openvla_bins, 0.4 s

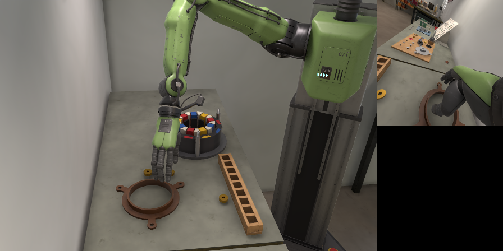R -47 113 1000, 6 87 49, -26 49 -83, 73, tips 15 19 125, 22 108 123, 4 106 125, -12 107 122. Base. Camera 725, 2 -86 -50

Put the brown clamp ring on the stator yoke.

89 121 130 137 102 128 195 128 128 128 128 128 128 128 128 128 128 128 128 128 128 128
